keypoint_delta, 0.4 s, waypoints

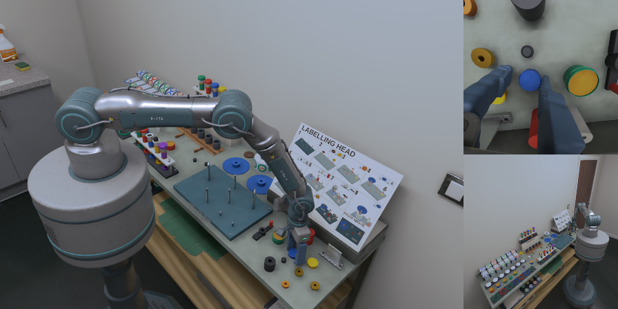R 239 1030 812, 0 100 0, -29 0 96, 50. Base. Camera 1902, 1 60 80, 100 -2 0

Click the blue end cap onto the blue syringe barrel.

R500501500496500513505500485 B500500500
